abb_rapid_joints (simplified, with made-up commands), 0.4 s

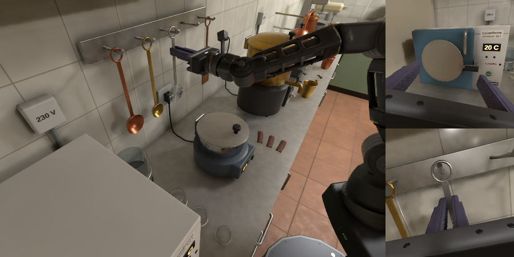R joints 43 7 23 102 -143 42 -53, 609 -608 1271, 68 -74 0, -74 -68 0, 11. L joints 2 3 -27 144 115 61 -2, 522 212 1083, 88 -46 -7, -46 -85 -27, 110. Torso joints 555. Camera 652 78 1517, -11 -74 -66, -99 15 0
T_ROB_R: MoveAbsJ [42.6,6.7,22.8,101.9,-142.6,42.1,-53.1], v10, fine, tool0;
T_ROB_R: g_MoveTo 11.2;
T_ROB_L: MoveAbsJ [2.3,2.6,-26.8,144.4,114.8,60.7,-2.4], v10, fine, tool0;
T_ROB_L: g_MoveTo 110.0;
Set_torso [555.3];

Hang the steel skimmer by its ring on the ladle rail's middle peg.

T_ROB_R: MoveAbsJ [42.7,8.4,22.5,101.0,-144.1,42.4,-52.1], v30, fine, tool0;
T_ROB_R: g_MoveTo 0.0;
